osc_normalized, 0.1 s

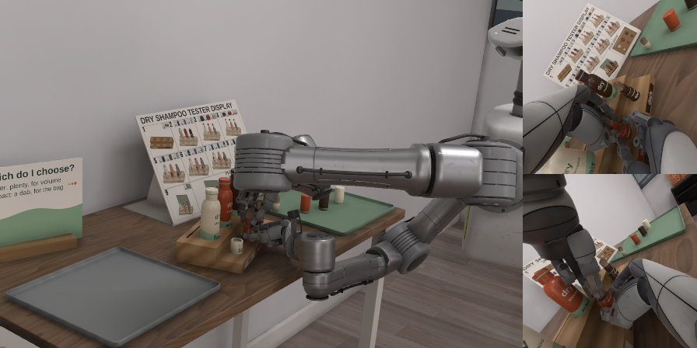R 627 26 881, 96 5 -26, 5 -100 0, 11, tips 15 32 134, 17 69 135, 7 48 68, -11 46 60. L 629 27 917, 22 19 -96, -83 55 -9, 11, tips 17 -38 133, 26 -67 135, 6 -64 134, -11 -43 65. Base. Camera -22 1462 1497, 39 -88 -28, -90 -42 7

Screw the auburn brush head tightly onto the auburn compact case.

[-0.001, 0.003, 0.000, 0.000, 0.000, 0.000, 1.00, 0.000, 0.000, 0.000, 0.000, 0.000, 0.000, 0.000, 0.000, 0.000, 0.000, 0.000, 0.000, 0.000, 0.000, 0.000, 0.003, -0.001, -0.262, 0.99, 0.000, 0.000, 0.000, 0.000, 0.000, 0.000, 0.000, 0.000, 0.000, 0.000, 0.000, 0.000, 0.000, 0.000, 0.000]
